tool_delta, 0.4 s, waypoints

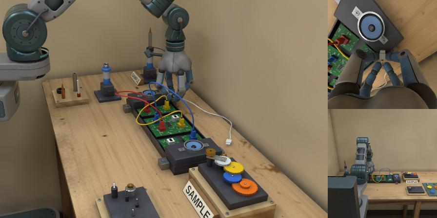R 50 525 1160, 3 100 -1, 93 -3 36, 19, tips 0 -21 157, 22 0 157, 0 17 156, -16 0 156. Base. Camera 1359, 1 45 90, 100 -3 0

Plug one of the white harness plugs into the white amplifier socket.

R493506486489489500498t500501500i498499499m500500500r500500500
